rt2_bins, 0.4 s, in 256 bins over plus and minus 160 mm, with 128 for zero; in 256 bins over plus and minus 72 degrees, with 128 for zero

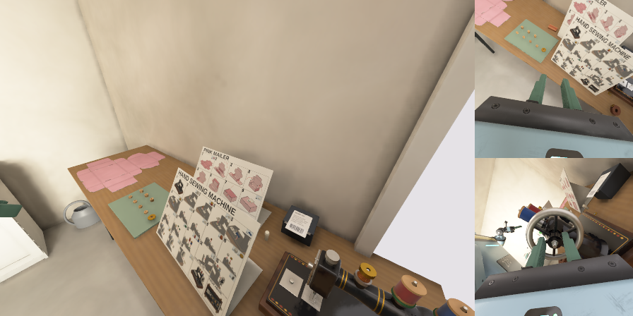R 259 -391 998, 60 80 1, 56 -42 -71, 33. L 374 413 1198, 67 -16 -73, -23 -97 0, 30. Base. Camera 177 2 1398, 89 2 -45, 2 -100 0

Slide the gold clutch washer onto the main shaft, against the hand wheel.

0 129 102 146 121 127 129 179 128 128 128 128 128 128 186 128 128 128
